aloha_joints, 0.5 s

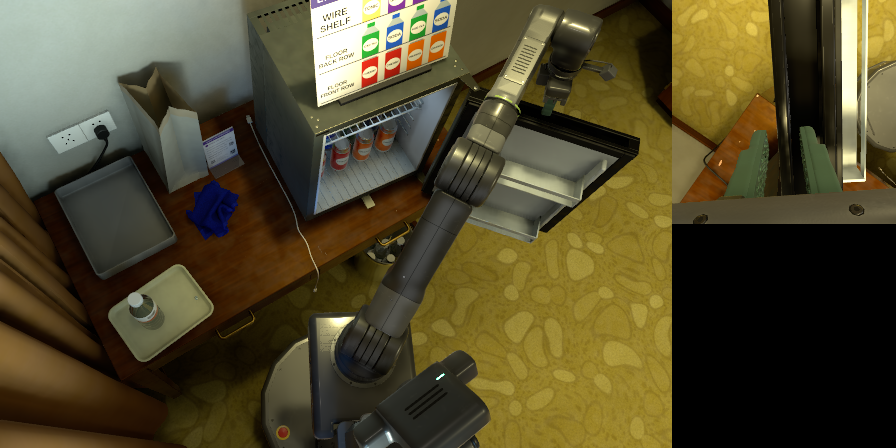R joints 32 45 30 -10 102 -104, 548 -424 1284, -6 -16 -99, -94 35 0, 24. Torso joints 535. Base. Camera -166 204 2343, 38 -10 -92, -6 -99 9
[0.557, 0.791, 0.525, -0.171, 1.788, -1.815, 0.22, 0.535, 0.000, 0.000, 0.000]

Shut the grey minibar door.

[0.590, 0.668, 0.774, -0.155, 1.702, -1.541, 0.22, 0.535, 0.000, 0.000, 0.000]
